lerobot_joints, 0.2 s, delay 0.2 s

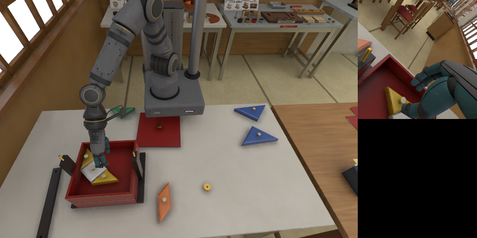R joints 32 13 -8 117 52 27 -77, 440 -217 197, 0 -1 -100, 100 -8 0, 33, tips 12 16 104, 20 62 105, 5 62 105. Torso joints 592. Base. Camera 747 -20 754, -63 9 -77, 10 99 4
{"j1.pos": 31.6, "j2.pos": 13.1, "j3.pos": -7.7, "j4.pos": 117.3, "j5.pos": 52.4, "j6.pos": 27.0, "j7.pos": -76.9, "grip.pos": 41, "thumb_x.pos": 12.4, "thumb_y.pos": 16.5, "thumb_z.pos": 104.4, "index_x.pos": 20.2, "index_y.pos": 62.1, "index_z.pos": 105.4, "middle_x.pos": 5.3, "middle_y.pos": 62.3, "middle_z.pos": 105.4, "t1.pos": 592.1, "forward.pos": 0.0, "left.pos": 0.0, "turn_left.pos": 0.0}

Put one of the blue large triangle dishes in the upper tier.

{"j1.pos": 8.8, "j2.pos": 5.9, "j3.pos": -8.5, "j4.pos": 115.6, "j5.pos": 19.2, "j6.pos": 23.0, "j7.pos": -26.1, "grip.pos": 41, "thumb_x.pos": 12.2, "thumb_y.pos": 16.6, "thumb_z.pos": 104.4, "index_x.pos": 20.2, "index_y.pos": 62.7, "index_z.pos": 105.4, "middle_x.pos": 5.2, "middle_y.pos": 62.4, "middle_z.pos": 105.4, "t1.pos": 592.1, "forward.pos": 0.2, "left.pos": 0.0, "turn_left.pos": 0.0}
